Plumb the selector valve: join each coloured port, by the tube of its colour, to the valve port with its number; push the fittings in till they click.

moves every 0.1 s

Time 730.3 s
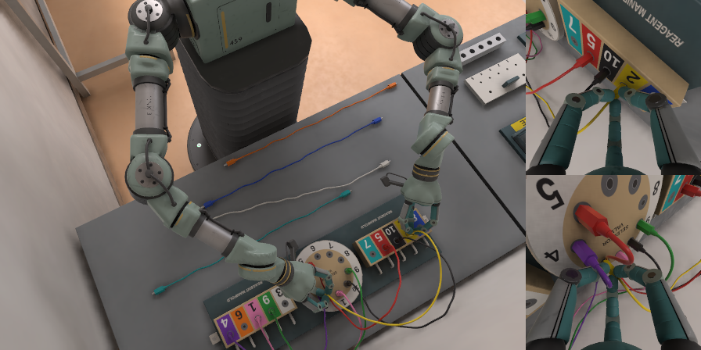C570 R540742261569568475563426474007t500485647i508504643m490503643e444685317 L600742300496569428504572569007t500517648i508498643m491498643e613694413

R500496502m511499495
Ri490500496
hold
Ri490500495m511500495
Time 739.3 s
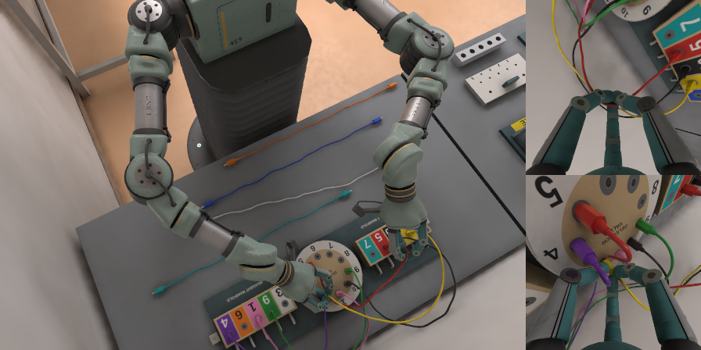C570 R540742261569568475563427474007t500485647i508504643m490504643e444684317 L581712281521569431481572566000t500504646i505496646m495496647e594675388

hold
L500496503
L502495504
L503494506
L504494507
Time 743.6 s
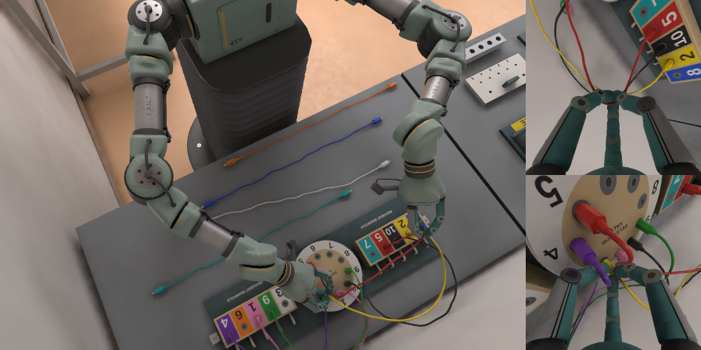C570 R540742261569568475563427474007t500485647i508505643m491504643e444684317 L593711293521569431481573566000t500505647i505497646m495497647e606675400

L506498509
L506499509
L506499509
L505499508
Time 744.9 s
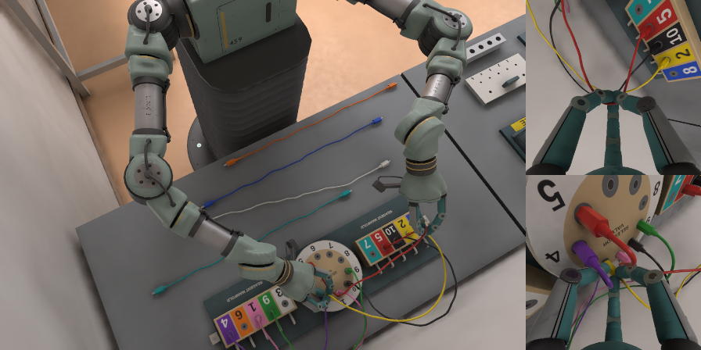C570 R540743261570567474562426474009t500486646i508508643m491508644e443685317 L594712294521569430481573566000t500505647i505497646m495497647e607676401

R496517505i490496494m511496494 L486503483
R496518504m511493494 L483506479
Rm510492494 L482508476
R498513503i490493494 L481510474
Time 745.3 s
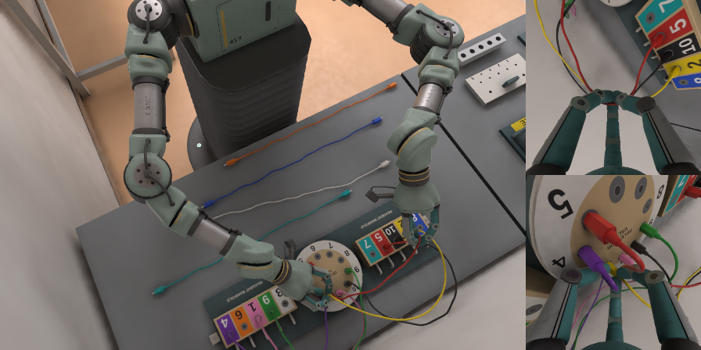C570 R539744262570566474561425475011t500486646i508510643m491510644e443686317 L589713288521569430481573566000t500504646i505497646m495496647e602677396

R500509503i490494494m511493494 L482510474
R501504503 L484510473
R503499502 L485510473
R504494502 L486510473
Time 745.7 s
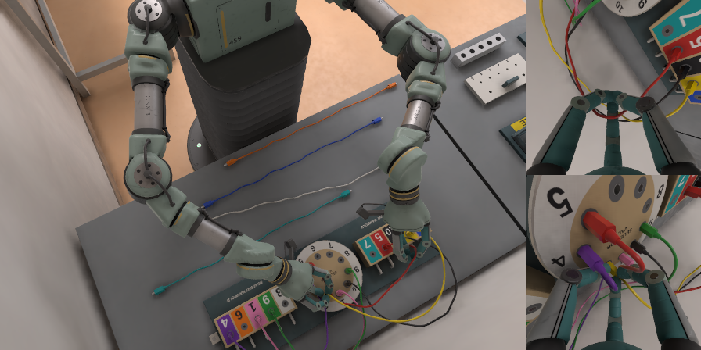C570 R540744261570567474562426474009t500486646i508509643m491509644e443686317 L584717279521569431481572566000t500504646i505497646m496496647e594679388

R504492502 L487510475
R503491502 L488509477
L490507482
R502493503i490499495m511498495 L492505488
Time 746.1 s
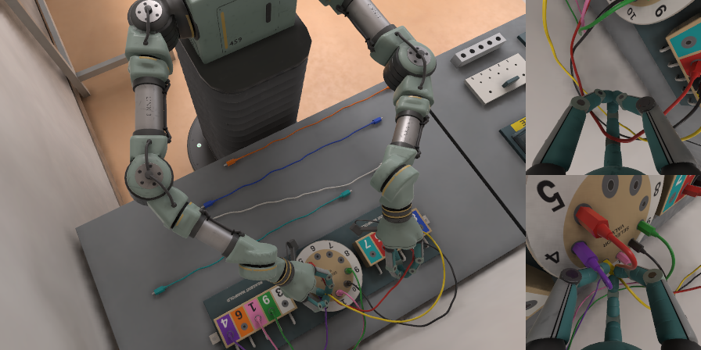C570 R540743261569568475563427474007t500485646i508505643m491505643e444685317 L581720271521569431481572566000t500504646i505497646m496496647e586680382

Ri490500495m511500495 L495502494
R501494503i489499494
Ri488498493
Ri487497492
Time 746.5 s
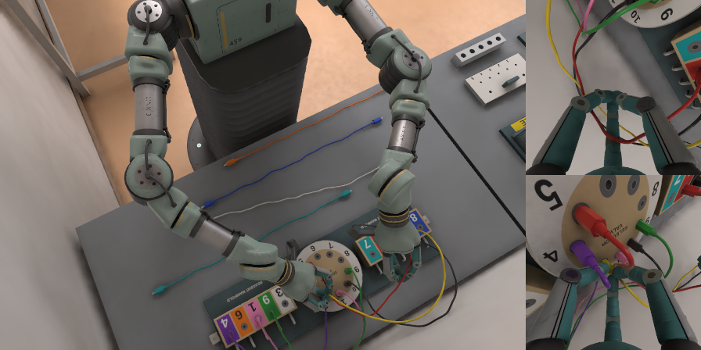C570 R541742261569568475563427474006t500485647i507504641m491504643e444684317 L580721270521569431481572566000t500504646i505497646m496496647e583681380

hold
hold
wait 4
Rt500499500i509506506m495505504 Lt500471477i467519466m534521463
Ri510507507m494506504 Lt500490490i485509485m516510484
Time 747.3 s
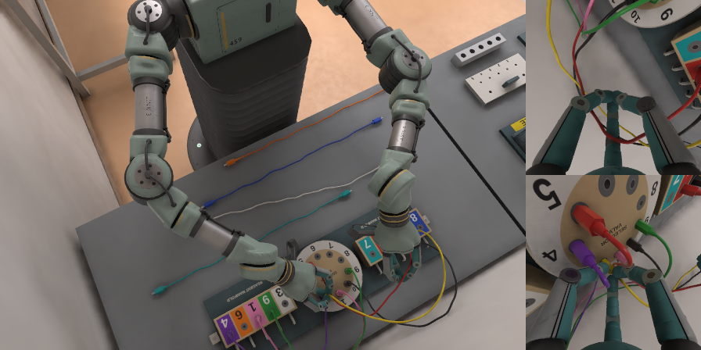C570 R541742261569568475563426474010t500484647i509505644m489506645e444684317 L580721270521569431481572566000t500505646i505496646m495496647e583681380

Ri511507507m494506504 L500498503t500515499i510495499m490495498
R500500503500500501500i504502502m498502501 Lt500520500i519489501m480489500
Rt500501500i499499500m501499500 Lt500521502i518489503
Ri497498498
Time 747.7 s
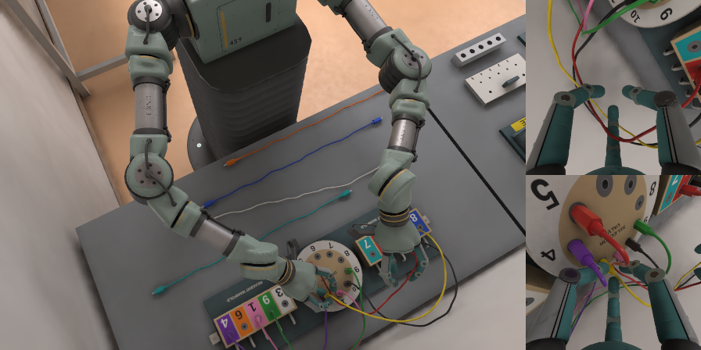C570 R541742261569568475563427474017t500484647i515509648m486509647e444684317 L580721270521569431481572566035t500526646i522487646m478487646e583681380

hold
L500498503
hold
Rt500500499
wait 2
R498496503 L499497504
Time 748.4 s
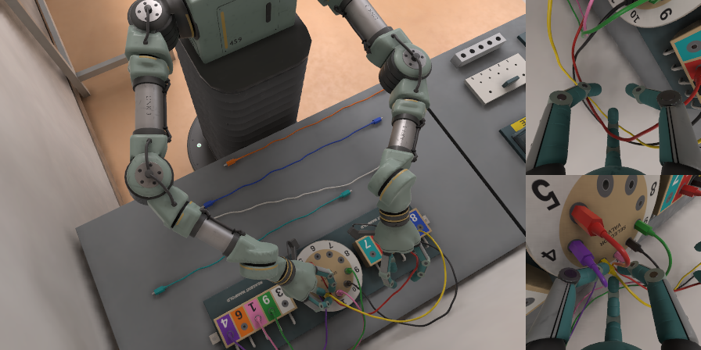C570 R541742261569568475563427474015t500485646i513508646m487508647e444684317 L580721270521569431481572566041t500529646i525486647m475485646e583681380

R496493504 L498494507
R490486505 L497488513e508494505
R485477507t500500501 L494481520e514488508
R480469509 L492475528
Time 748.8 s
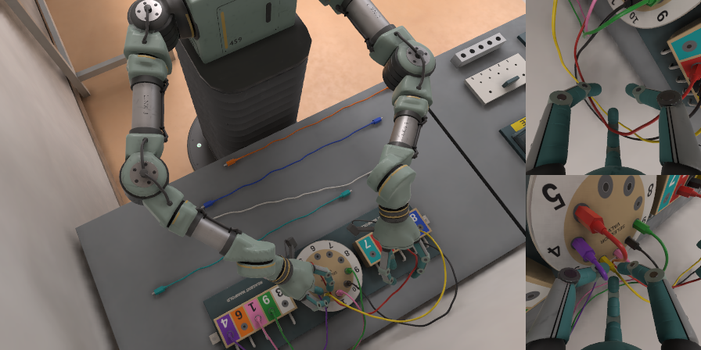C570 R539739262569568475563427474015t500485646i513508646m487508647e441682316 L579718272521569431481573566041t500529646i525486647m475485646e586679382

R477463511e474474499 L490472533
R476460511 L489471536
R477459511 L489471537
R480462510 L489474534
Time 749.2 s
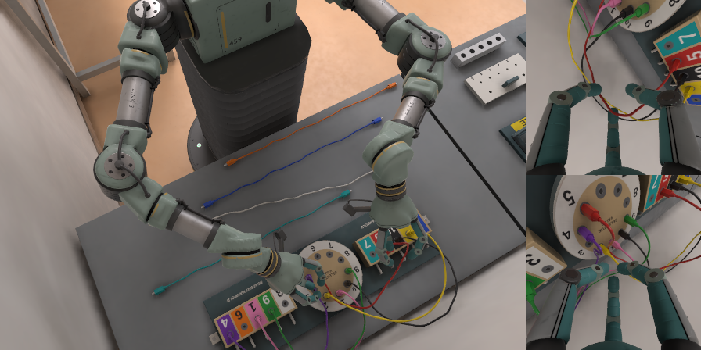C570 R532728265569568474563427474015t500485647i513508646m487508647e432673317 L576710282521569430481573566041t500529646i525486647m475485646e593674387

R483468508 L491478529
R488476506 L493484521
L496490513
hold
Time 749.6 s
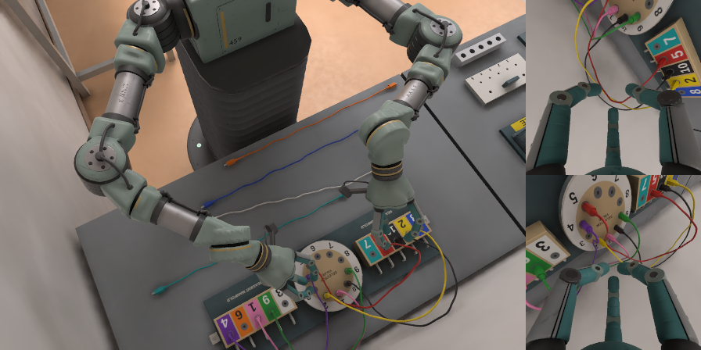C570 R527720266569568474563427474015t500485647i513508646m487508647e426668317 L573705290521569430481573566041t500529646i525486647m475485646e597670391

hold
hold
hold
R500498503
Rt500496500i503502501m497502500
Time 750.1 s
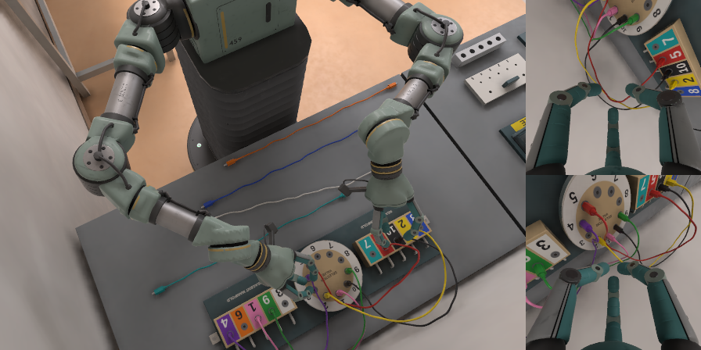C570 R527719266569568475563427474015t500485647i513508646m487508647e426668318 L573704290521569431481572566041t500529646i525486647m475485646e597670391

R501500502500501503500t500490500i509505501m491505500
R503502501500503507500i508505500
R506505501501506512500
R507506500501509517500
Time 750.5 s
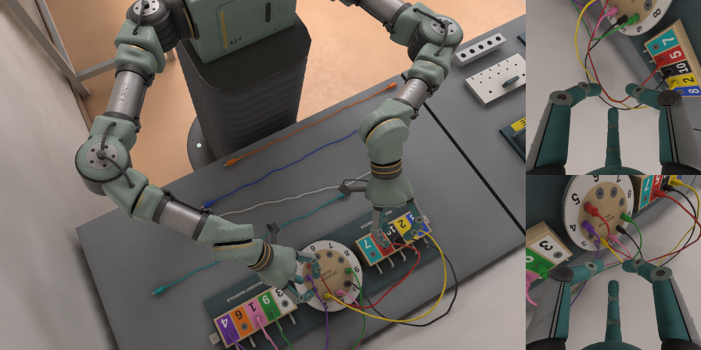C570 R527720266564572473566430472033t500475647i521512647m479513647e429666317 L573704290521569431481572566041t500529646i525486647m475485646e597670391

R508508499501510520500
R508509499501511521500
R508511499501511522500
R508512499501512522500e560487506
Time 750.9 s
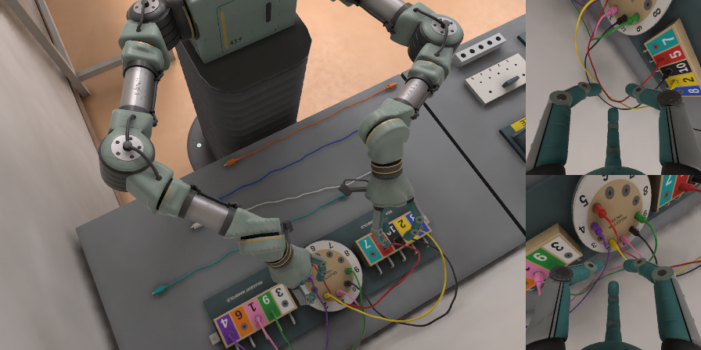C570 R529724265545584469576446464035t500475647i522513647m478513647e442659318 L573704290521569431481572566041t500529646i525486647m475485646e597670391

R508515499502512522500e563494508
R508517498501512522500e564501511
R508522499501511521500e566513511 L500498502
R507527499501510520500e564521514
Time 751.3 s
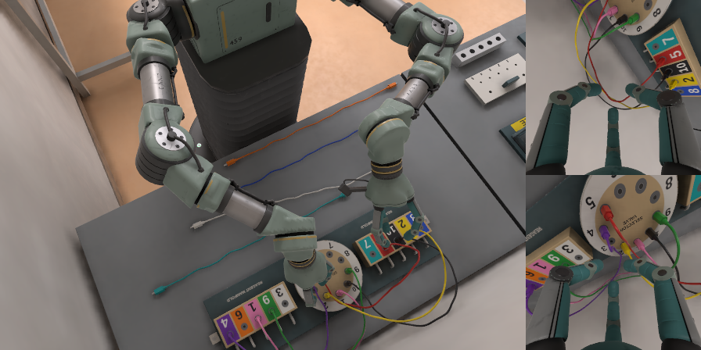C570 R531730264520592466581465453035t500475647i522513647m478513647e460657320 L573704290521569431481573566041t500529646i525486647m475485646e597670391

R506531500501508516500
R504532501501506511500
R502529501500504507500
R499523501
